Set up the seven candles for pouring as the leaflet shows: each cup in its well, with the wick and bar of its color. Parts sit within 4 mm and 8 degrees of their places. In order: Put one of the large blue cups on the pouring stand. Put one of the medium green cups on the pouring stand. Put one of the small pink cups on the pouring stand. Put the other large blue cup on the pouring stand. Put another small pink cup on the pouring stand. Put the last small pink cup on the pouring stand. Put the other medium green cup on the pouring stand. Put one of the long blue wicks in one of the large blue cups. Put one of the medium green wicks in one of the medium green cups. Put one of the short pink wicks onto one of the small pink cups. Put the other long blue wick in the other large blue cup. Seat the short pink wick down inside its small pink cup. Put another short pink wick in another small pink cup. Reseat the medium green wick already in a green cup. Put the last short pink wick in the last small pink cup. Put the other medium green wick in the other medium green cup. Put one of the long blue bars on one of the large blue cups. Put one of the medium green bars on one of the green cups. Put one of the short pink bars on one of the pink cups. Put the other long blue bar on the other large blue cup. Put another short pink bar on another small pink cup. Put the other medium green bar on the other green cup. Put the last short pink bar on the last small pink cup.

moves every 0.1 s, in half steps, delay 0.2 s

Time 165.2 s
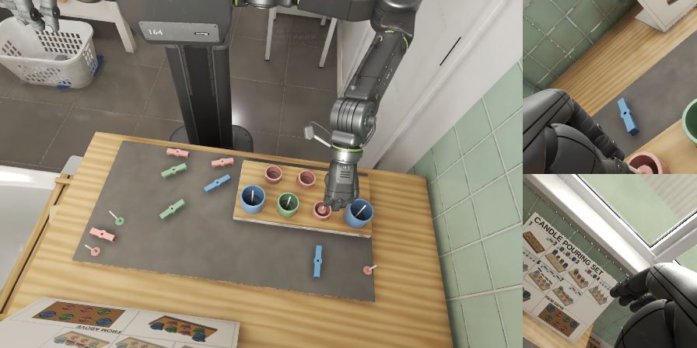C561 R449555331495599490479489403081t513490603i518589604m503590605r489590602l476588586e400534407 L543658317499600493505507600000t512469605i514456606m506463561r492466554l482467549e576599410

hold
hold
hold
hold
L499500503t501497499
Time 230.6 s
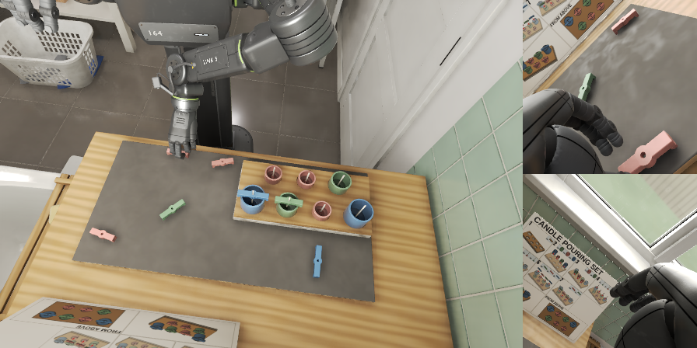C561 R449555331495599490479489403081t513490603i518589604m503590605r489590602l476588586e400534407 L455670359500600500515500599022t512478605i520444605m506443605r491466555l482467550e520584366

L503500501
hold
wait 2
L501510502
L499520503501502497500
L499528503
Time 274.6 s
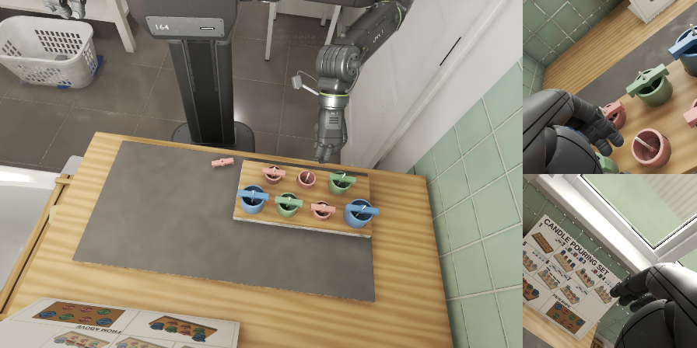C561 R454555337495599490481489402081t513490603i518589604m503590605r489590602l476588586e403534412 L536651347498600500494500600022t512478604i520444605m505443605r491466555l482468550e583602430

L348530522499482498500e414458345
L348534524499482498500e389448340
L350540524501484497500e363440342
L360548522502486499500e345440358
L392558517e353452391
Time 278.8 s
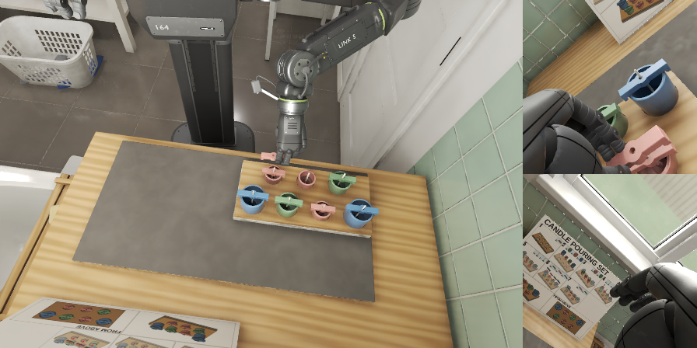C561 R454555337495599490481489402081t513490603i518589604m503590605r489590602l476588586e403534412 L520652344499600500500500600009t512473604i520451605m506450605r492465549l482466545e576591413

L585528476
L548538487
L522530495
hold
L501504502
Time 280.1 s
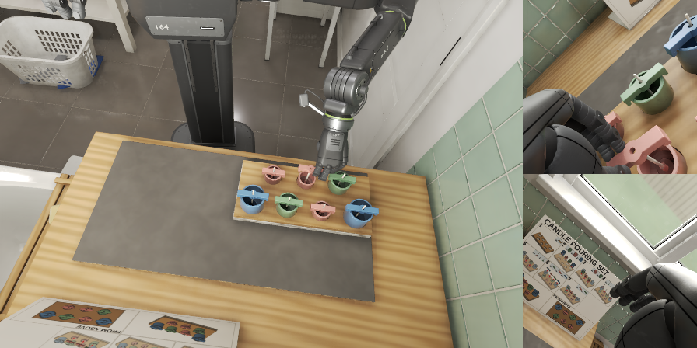C561 R454555337495599490481489402081t513490603i518589604m503590605r489590602l476588586e403534412 L540656338500600500512500599009t512473604i520451605m506450605r492465548l482465544e582599424

hold
hold
L497504503
L497512503500498500500
L497520505500494500500
L499526504
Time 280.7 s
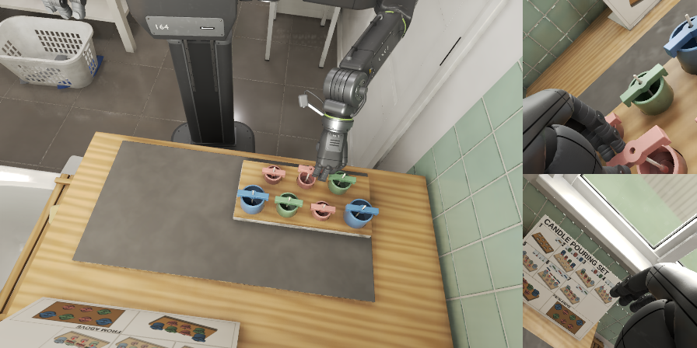C561 R454555337495599490481489402081t513490603i518589604m503590605r489590602l476588586e403534412 L540656337500600500512500599009t512473604i520451605m506450605r492465548l482465544e581599424

L499530503499494498500
L499530503
L499526503
L499520503
hold
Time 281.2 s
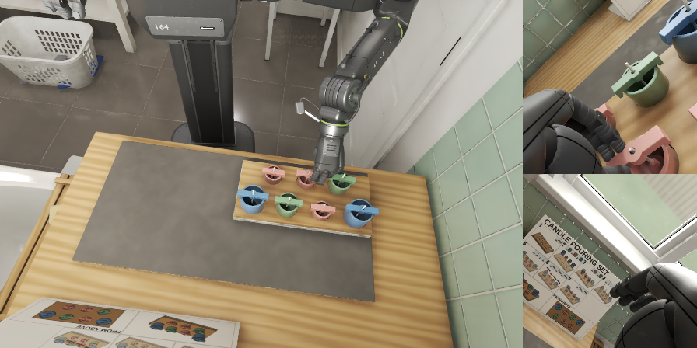C561 R454555337495599490481489402081t513490603i518589604m503590605r489590602l476588586e403534412 L540662338500600500508500600009t512473604i520451605m506450605r492465548l482465544e581600423

hold
hold
hold
L496500501t500495498i500503499
Lt500498500i500501500m500501500
Lt500501500i500499500m500499500
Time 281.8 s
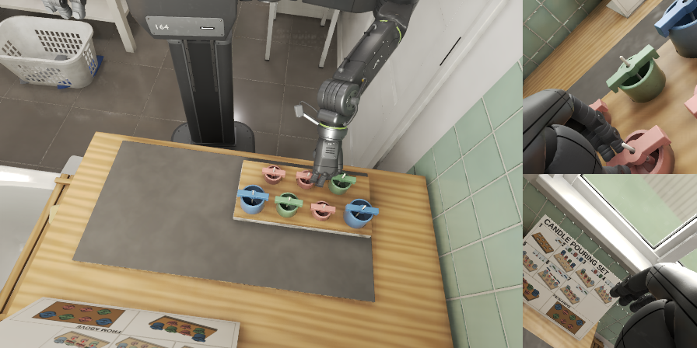C561 R454555337495599490481489402081t513490603i518589604m503590605r489590602l476588586e403534412 L540664338501600500508500600009t512473604i520451605m506450605r492465548l482465544e581601423

L499498503t500501500i500498500m500498500
L499496503t500502500i500498500m500498500
L499492503t500502500i500497500m500497500
L499472503t500505500i500493500m500494500r500500501l500500501
L504450505t500510500i500488500m500489500r500500503l500501503
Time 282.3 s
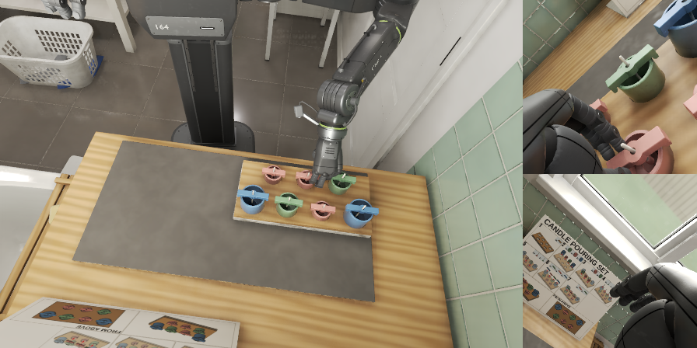C561 R454555337495599490481489402081t513490603i518589604m503590605r489590602l476588586e403534412 L540664338501600500508500600014t512475605i520449606m506448606r492465548l482465544e581601422

L521424512t500511500i500487500m500488500
L542406520r500500503l501502504
L561398529
L576398535r500500502
L584402541l500500501
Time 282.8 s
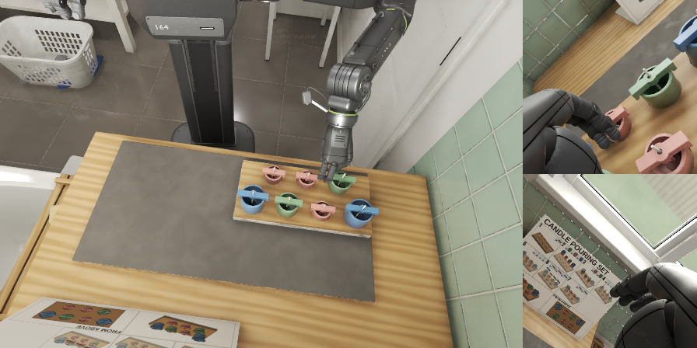C561 R454555337495599490481489402081t513490603i518589604m503590605r489590602l476588586e403534412 L544652339501600500508500600039t512487605i520435606m506435606r492465552l482467548e582600427

L588406542r500500501l500500501
L591410543r500500501
L591418543l500500501
L581442538r500501501
L566468532
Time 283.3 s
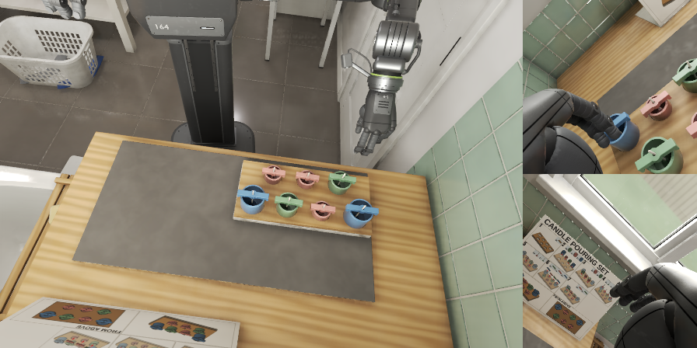C561 R454555337495599490481489402081t513490603i518589604m503590605r489590602l476588586e403534412 L561634347500600500508500600041t512488605i520434606m506434606r492465554l482467550e584603440

L542486520
L523494512500500500500r500501501
hold
hold
hold
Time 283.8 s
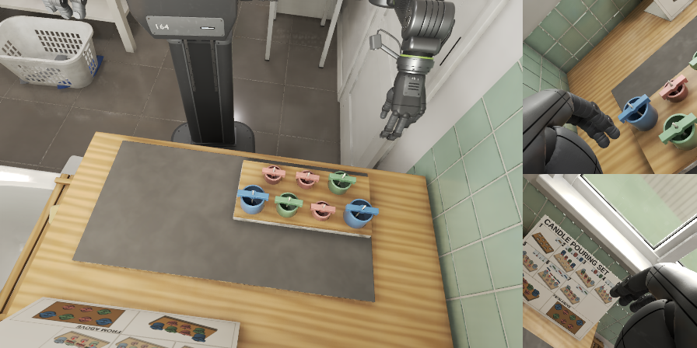C561 R454555337495599490481489402081t513490603i518589604m503590605r489590602l476588586e403534412 L572628351500600500508500600041t512488605i520434606m506434606r492466555l482467550e585606445

hold
hold
hold
hold
hold
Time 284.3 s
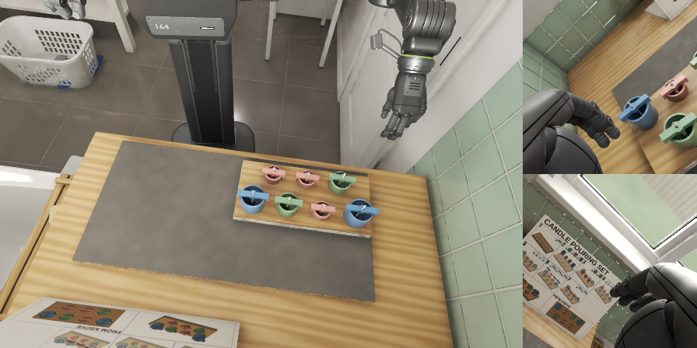C561 R454555337495599490481489402081t513490603i518589604m503590605r489590602l476588586e403534412 L572628351500600500508500600041t512488605i520434606m506434606r492467556l482467550e585606445

hold
hold
hold
hold
hold
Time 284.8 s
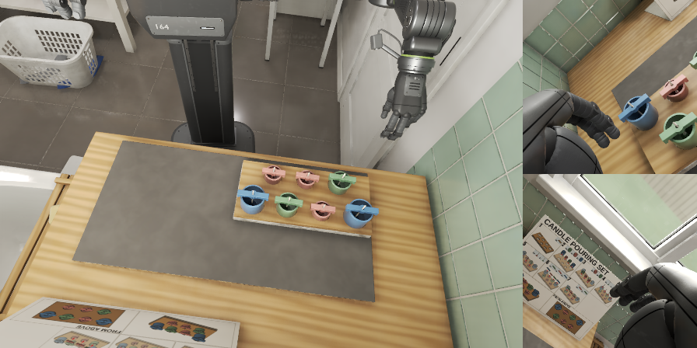C561 R454555337495599490481489402081t513490603i518589604m503590605r489590602l476588586e403534412 L572628351500600500508500600041t512488605i520434606m506434606r492467556l482467550e585606445

done
